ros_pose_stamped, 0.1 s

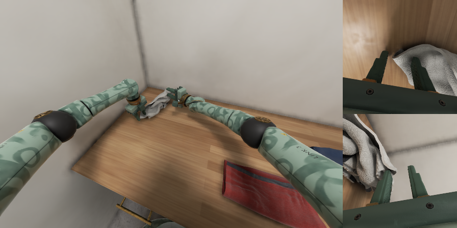R 752 15 916, 71 70 -11, 8 7 99, 30. L 636 180 826, 8 -7 -99, 84 -53 10, 42. Base. Head 0 46. Camera 168 0 1324, 70 0 -72, 0 -100 0
right_pose: {position: {x: 0.7520, y: 0.0148, z: 0.9156}, orientation: {x: 0.289, y: 0.686, z: 0.616, w: 0.258}}
right_gripper: {position: 0.0297}
left_pose: {position: {x: 0.6364, y: 0.1802, z: 0.8256}, orientation: {x: 0.873, y: 0.484, z: 0.017, w: 0.047}}
left_gripper: {position: 0.0421}
base: {forward: 0.0000, left: 0.0000, turn_left: 0.000}
head: {pan: 0.000, tilt: 0.799}

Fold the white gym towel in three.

right_pose: {position: {x: 0.7528, y: 0.0153, z: 0.9109}, orientation: {x: 0.292, y: 0.687, z: 0.614, w: 0.255}}
right_gripper: {position: 0.0254}
left_pose: {position: {x: 0.6364, y: 0.1802, z: 0.8257}, orientation: {x: 0.873, y: 0.484, z: 0.017, w: 0.047}}
base: {forward: 0.0002, left: 0.0000, turn_left: 0.000}
